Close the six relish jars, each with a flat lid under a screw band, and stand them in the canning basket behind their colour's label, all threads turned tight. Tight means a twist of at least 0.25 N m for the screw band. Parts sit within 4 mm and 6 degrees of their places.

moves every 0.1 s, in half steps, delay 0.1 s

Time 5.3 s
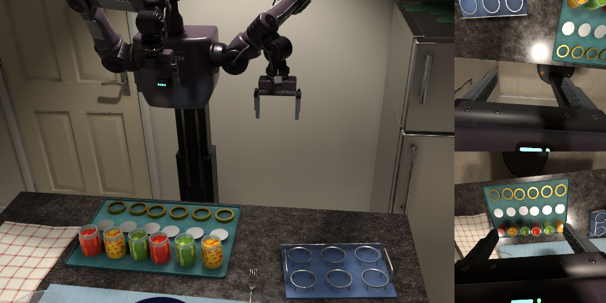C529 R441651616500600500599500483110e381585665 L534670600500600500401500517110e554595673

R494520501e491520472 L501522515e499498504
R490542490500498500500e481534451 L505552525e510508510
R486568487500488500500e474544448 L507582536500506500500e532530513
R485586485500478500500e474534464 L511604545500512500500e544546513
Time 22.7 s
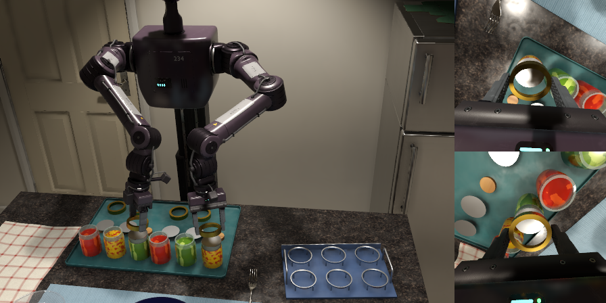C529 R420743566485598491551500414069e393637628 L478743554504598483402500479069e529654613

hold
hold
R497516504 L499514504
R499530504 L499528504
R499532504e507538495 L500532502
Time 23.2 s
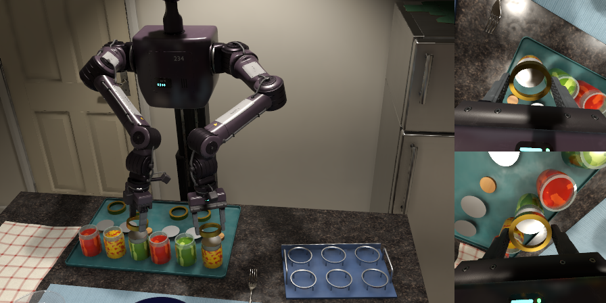C529 R420745566485598491551500414069e394640628 L478746554504598483402500479069e529655613

R497526504e505536497 L498524500500498500500
R495518503e501526496 L498516502
R493508503 L498506500
R492500500 L500500498
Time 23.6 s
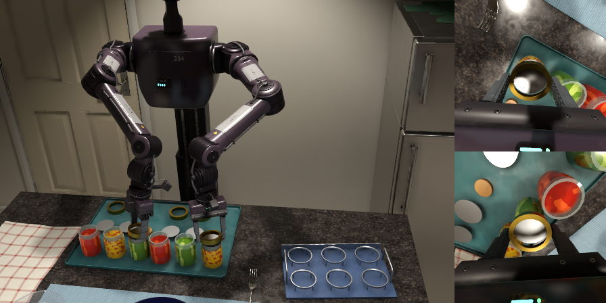C529 R420751566485598491551500414069e393644627 L478751553504598483402500478069e527657612

R492500500500500498500 L500500498502500500500
R494502501507500487500 L500502498514500503500
R496504501513500478500 L500504500525500505500
R495508503512500480500 L498508502524500505500
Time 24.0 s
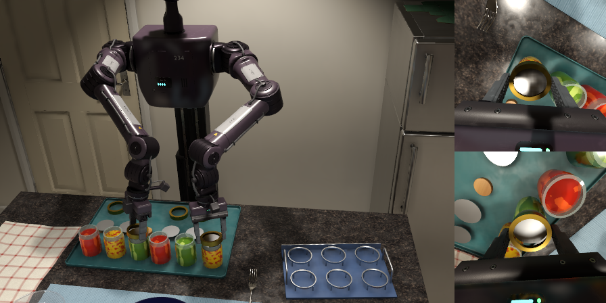C529 R419751566491599495551500414069e390646627 L479751553502600490402500478069e522658611

R499510504507500485500 L497508505514500503500
L499504506
hold
R501500504
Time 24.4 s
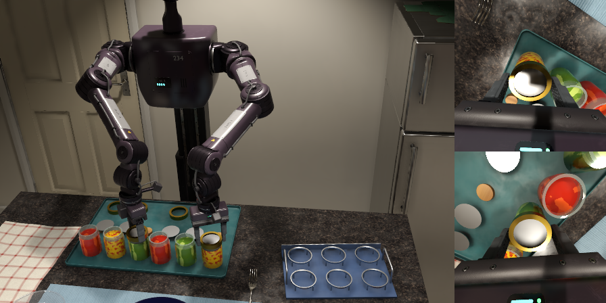C529 R419753565500600500551500414069e389647627 L478753553500600500402500478069e519659610

hold
L499502504500504500500
R499500504500506498500 L499502504500524500500
R499500504500516500500 L499502504500550500500e483490493
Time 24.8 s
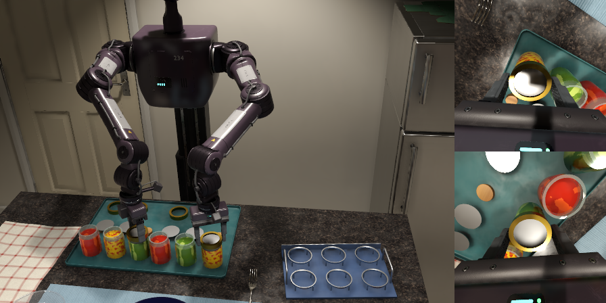C529 R419753566500600500551500414069e389647627 L478753553500600500402500482069e519659610

R499500504500526500500 L497502504500578498500
R499500504500532500500 L497502504500600498500
R500500502500534498500 L497502504500610500500
R498500502500534500500 L499502504500612500500e481476494
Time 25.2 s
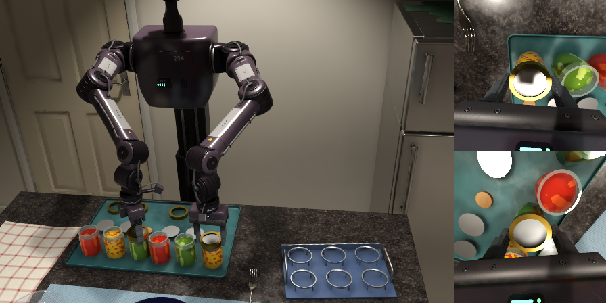C529 R419753566500600500532500405069e388649627 L478753553500600500410500543069e517655610

R495500503500536500500 L499502504500612500500
R495500505500536500500 L499502506500612500500
R495500505500536500500 L499502506498612500500
R497502505500534500500 L499502506498612500500
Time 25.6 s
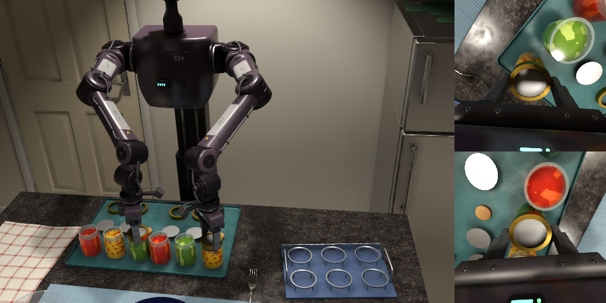C529 R419753565500600500509500400069e388651627 L478753553500600500462500592069e516650609

R497502505500534500500 L499502506500610498500e484502497
R499502506500534500500 L499502504500612498500e488514498
R499502506500534500500 L499502504500612500500
R499502506500536498500 L501502506500612500500e492502498
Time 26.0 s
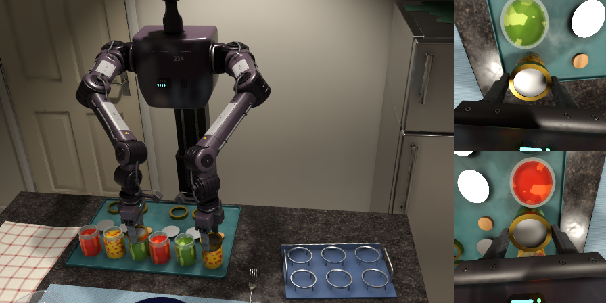C529 R419753565500600499480499402069e387653627 L478753553500600500553500585069e515648609

R499502506500536498500 L499502506500610500500e492508498
R501502504500534500500 L501502506500610500500e494508499
R501500506500534500500 L501502506500610500500e492506498
R501502506500534500500 L501502504500612500500e488504498
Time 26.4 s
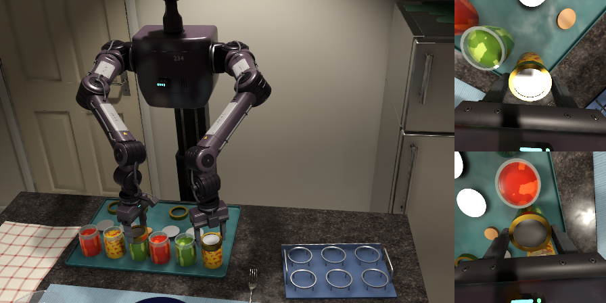C529 R419753565500600500457500410069e387654627 L478753553500600499596500527069e516648609

R499502504500534498500e508518500 L501502504500612498500e488508498
R499502504500534500500 L501502504500610498500e491510496
R499500504500534500500 L501502504500610500500e490512498
R499500504500534500500e510512500 L502502502502610500500e486506497
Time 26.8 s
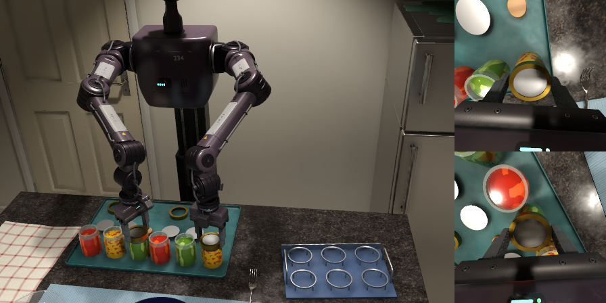C529 R419753566500600500433500426069e387656627 L478753553500600499578499438069e516648609

R501500504500534500500 L504502503500610498500e488506498
R499500506500534500500 L502502502498612498500e491508496
R499500504500536498500 L502500500500612500500e490504498
R499500504500534498500 L502500502500608500500
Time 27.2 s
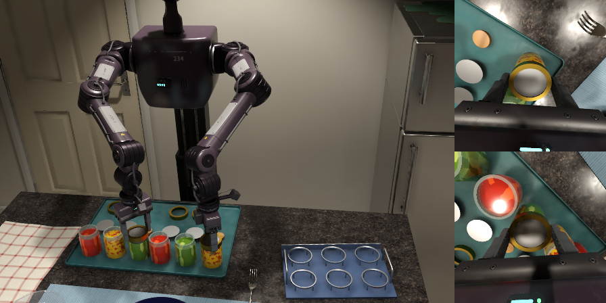C529 R419753566500600500416500446069e386658628 L478753553500600500505500400069e515648609

R499500504500528500500 L502498502500592500500
R499498506500522500510 L502498502500570498510
R499498506500512500506 L500498500500540498506
L498498502
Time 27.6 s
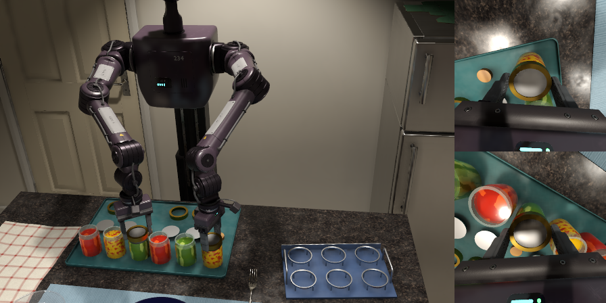C529 R419753566500600500407500464069e386659628 L479754553500600500446500416069e513645609

hold
hold
hold
hold
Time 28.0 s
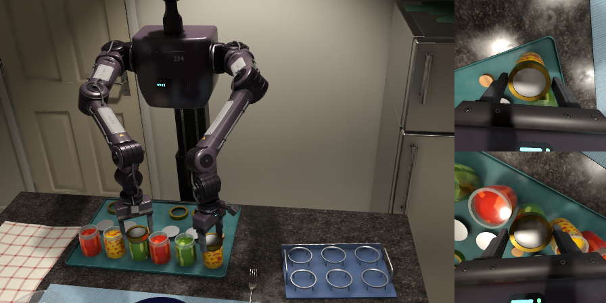C529 R419753566500600500407500464075e386659628 L479754553500600500444500417075e513645609

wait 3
R499498506
L501498506
hold
R499498506
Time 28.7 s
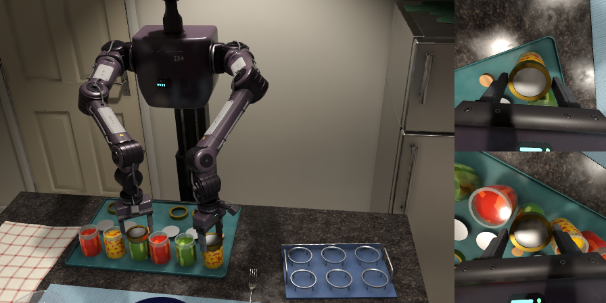C529 R419753566500600500407500464075e386659628 L479754553500600500444500417075e513645609

hold
hold
R497472505e502478498 L493476513500486500500
R493448513 L486456528500472500500
R479458543 L477458553498462500500
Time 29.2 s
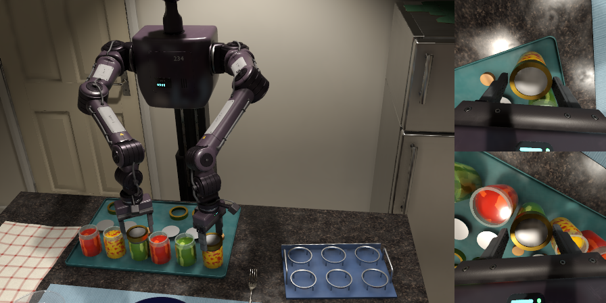C529 R419749565500600500407500464075e383654628 L478750554500600500451500413075e516642610

R465482575 L466474577500456500500
R456502589e407490528 L456490587500450500500
R450526598e414492532 L451516592500444500500
R452548597e428504533 L455542591500438500500
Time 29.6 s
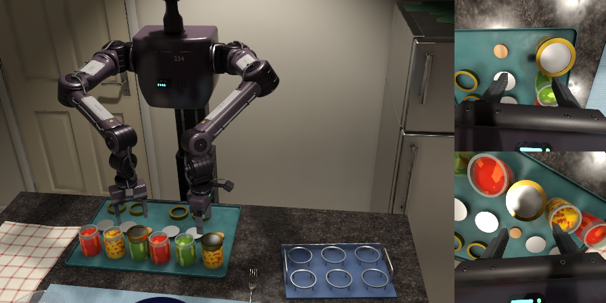C529 R412747581500600499407499464075e362651633 L470746570500600499484499401075e523642611

R464560580e447526528 L465560575500436500500
R473560562e460542527 L477564555500442500500
R482544541e476532518 L485548534500458500500
R489526524 L490528520500476502500
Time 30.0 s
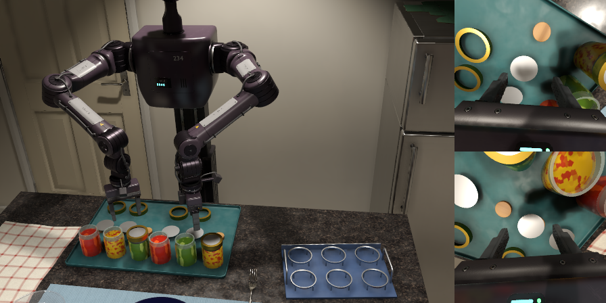C529 R404759597500600500407500464075e352657639 L463759585501600500528499404075e521652610

R495510513 L498512512500490502500
hold
hold
hold
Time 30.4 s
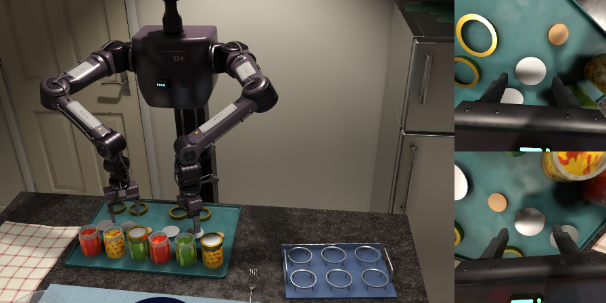C529 R403761599500600500407500464075e351658640 L462762587500600500535500406075e522654610

hold
hold
R502500498 L500498500
L502498500
hold
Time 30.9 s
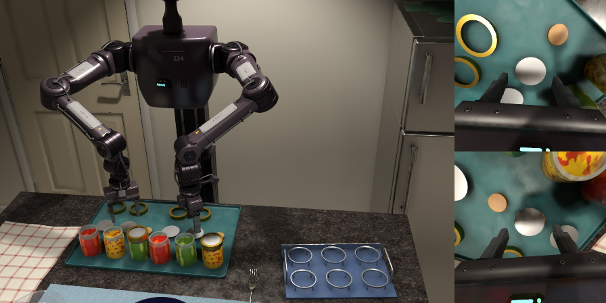C529 R403761598500600500407500464075e352658640 L462761586500600500535500406075e521654610

hold
hold
R501516504 L500516502
R501532504 L500532502
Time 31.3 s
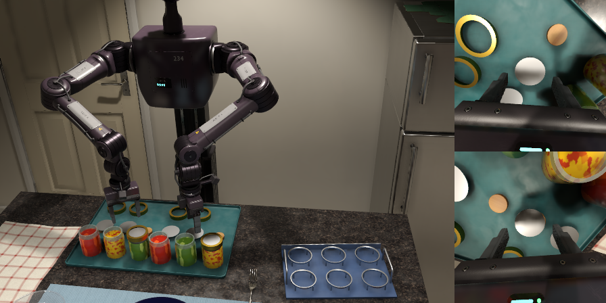C529 R403762598500600500407500464075e352659639 L462762586500600500535500406075e521654610

R500536502 L500536502
R500530502 L500532502
R502522502 L500522502
R502514502 L500514502
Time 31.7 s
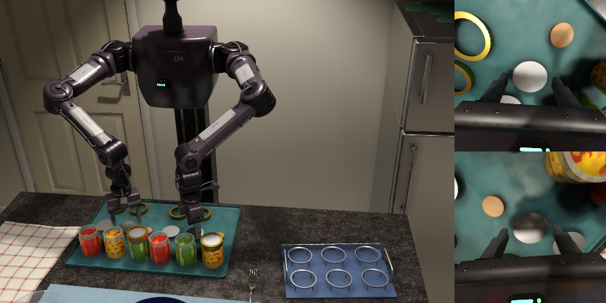C529 R403769599500600500407500464075e354662639 L462770586500600500535500406075e519658610

R500506502
hold
hold
R501498504500502500482 L502500502500500500482
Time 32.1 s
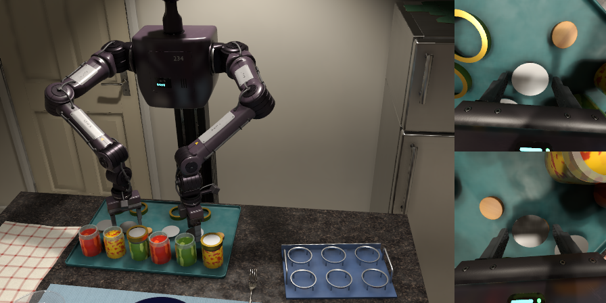C529 R403771599500600500407500464075e354663639 L462771586500600500535500406075e519659610

hold
R500498502
hold
hold
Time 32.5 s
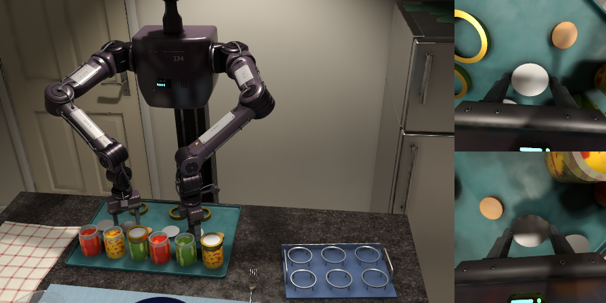C529 R403771599500600500406500465061e354663639 L462771586500600500535500406061e519659610

hold
R500500502500500500494
L500498502500500500495
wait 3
R500474498 L500472498500476500500
R500444492 L498444491500450500500
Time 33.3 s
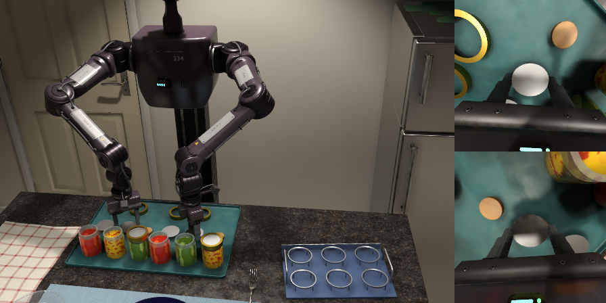C529 R403770599500600500406500465061e354662639 L462771586500600500537500407061e520659610

R495416473 L495418475500422500500
R490404457 L494404456500402498500
R487410432 L491408433500392498500e475472493
R486428416 L484428417500390500500e448462486
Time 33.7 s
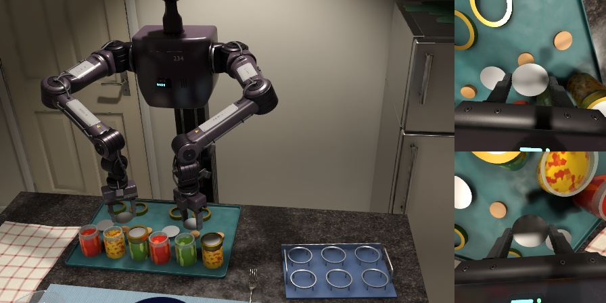C529 R402752591500600500406500465061e354652638 L461752578500600500585500447061e520653610

R485454411 L485454413500392500500e433468487
R485474422 L487474422498398500500e431486490
R491488445 L491488445498422500500e444504495
R496492469 L496494469498450500500e460510498
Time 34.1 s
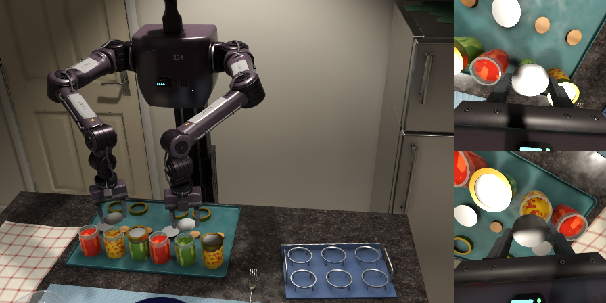C529 R398743572500600501406500465061e364648632 L458743560500600500597500523061e508649608

R498496489 L500496490498476500500
R498492498498500500500 L500492500
hold
L501500504500500500500
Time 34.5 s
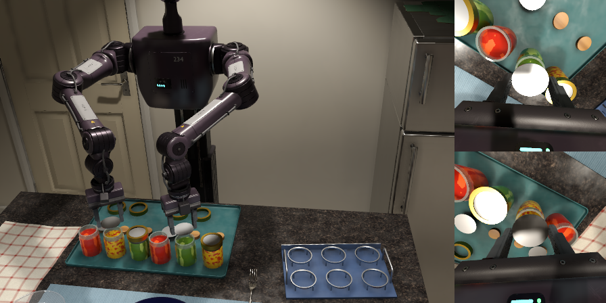C529 R398743569500600500406500465061e366649632 L457743557500600500592500538061e506649608

L500500502
hold
R499500504
R501500506
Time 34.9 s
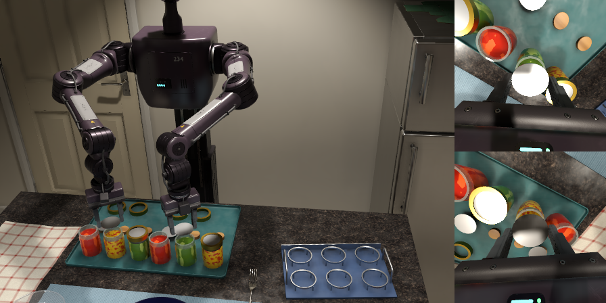C529 R398743569500600500406500465061e366650632 L457743556500600500592500538061e506649608

hold
hold
R499498504
hold
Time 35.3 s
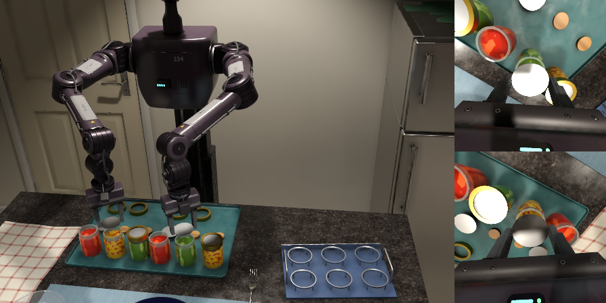C529 R398743569500600500406500465061e365650632 L457743557500600500592500538061e506649608

R499508504 L501508504
R501524504 L501524504
R501532504 L502532502
R502530502 L500532502
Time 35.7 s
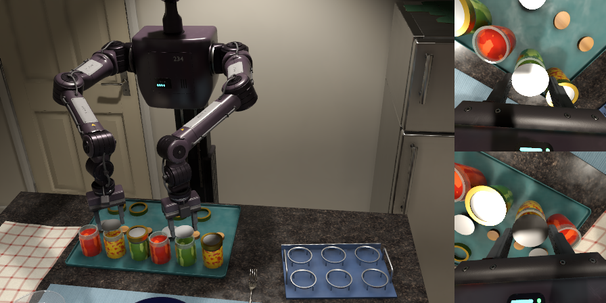C529 R398748569500600500406500465061e366652632 L457747556500600500592500538061e505652608

R502524502 L499524504
R501516504 L501514504
R499506504500500500511 L501506504500500500511
R499500504
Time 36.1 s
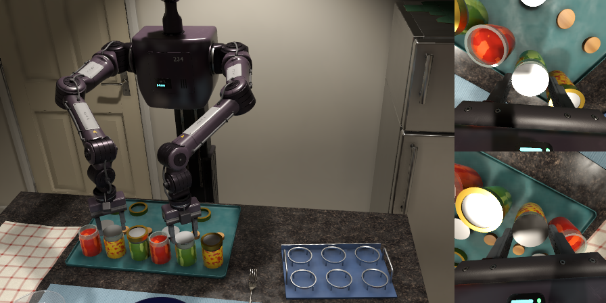C529 R398752569500600500406500465061e368654631 L457751556500600500592500538061e504654608

hold
hold
hold
hold
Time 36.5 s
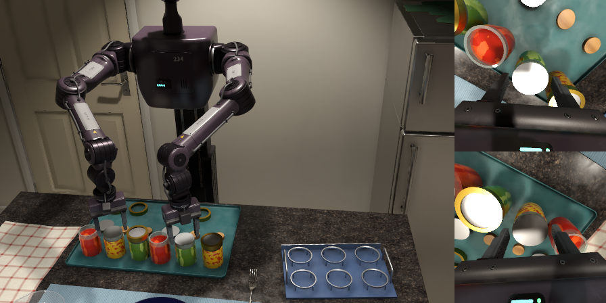C529 R398752569500600500406500465072e368654631 L457751556500600500592500538072e504654608

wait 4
R501496504 L503498507
hold
hold
hold
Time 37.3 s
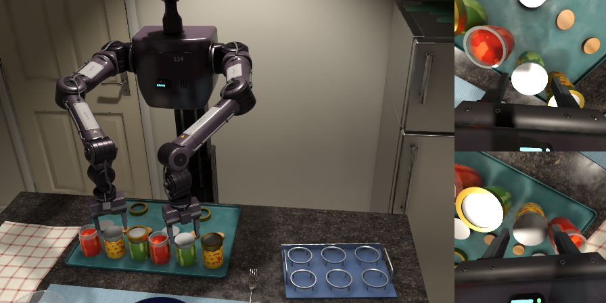C529 R398751569500600500406500465072e368654631 L457751557500600500592500538072e504654608

R502482523500496500500 L504482521500492500500
R507470548500494500500 L509470547500480500500
R514480584498492500500e444480524 L516478585500468500500e564486505
R518498616500488500510 L519498618500458500510e570490508
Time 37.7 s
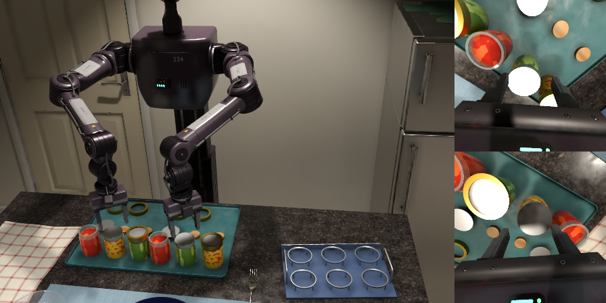C529 R400748578500600500408500461072e359651635 L459748566500600500586500551072e514652609

R521512629500488500500 L521512629500452500500e567508513
R521522629500488500500 L522522627500450500500e556524515
R520536622502486500500 L520536622502450500500e547534518
R518546616502486500500 L520546616502450500500e535540517
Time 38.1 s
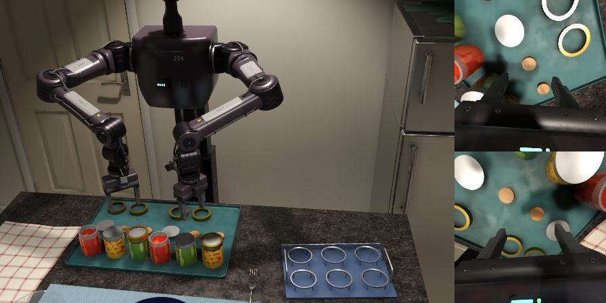C529 R404752606500600499412499452082e348652642 L464752594500600499561501579082e529655613

R517550601502486498500 L518550604500452500500e524542515
R513546586500488498500 L515546589500454500500e516540513
R512534564500490500500 L510534563502464500500e509526508
R506522542500494500500 L506520542502478500500e503516505
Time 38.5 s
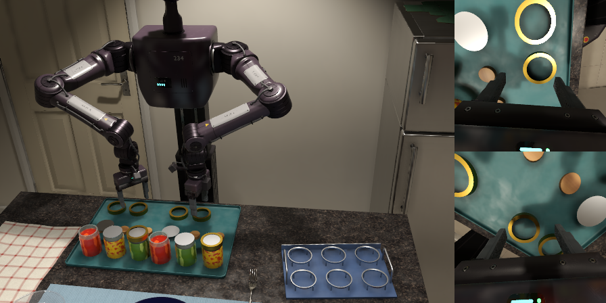C529 R407762625500600499417500444082e345658644 L467762613500600500532500595082e534663616

R504510521 L504510521500490500500
R500502508
hold
hold
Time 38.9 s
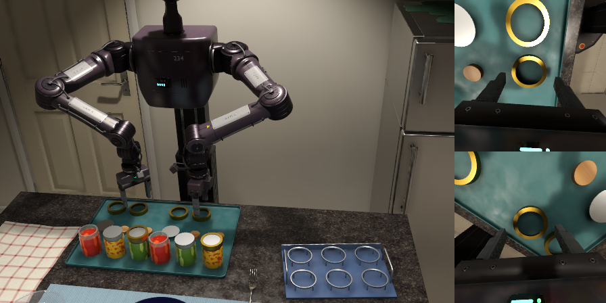C529 R408764627500600500418500443082e345659645 L467764615500600500528500596082e534664616

hold
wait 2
R500500500 L500500500
hold
hold
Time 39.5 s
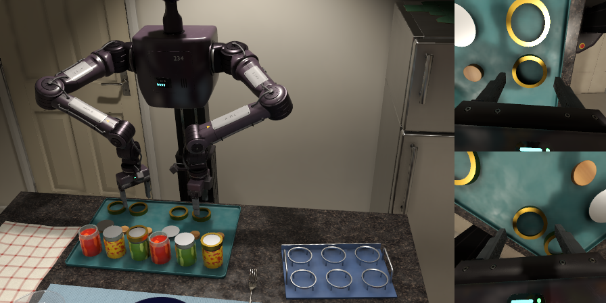C529 R408764627500600500418500443082e345659645 L467764615500600500528500596082e534664616

hold
R502516502 L500516502
R501532504 L500532502
R502536502 L500536502
R500530500 L500530502
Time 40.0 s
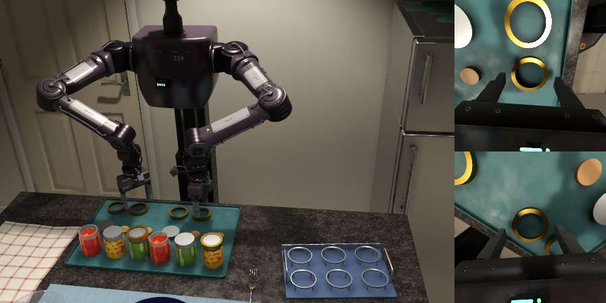C529 R408768627500600500418500443082e346662645 L467768615500600500528500596082e533666616

R500522502500498500500 L500522502
R501514504 L500514502
R501506504
hold
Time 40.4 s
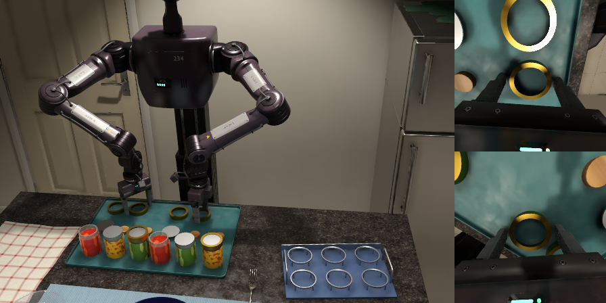C529 R408773627500600500418500443082e347665644 L467773615500600500528500596082e532669617

hold
R500498500500502500478 L500500500500500500478
hold
hold
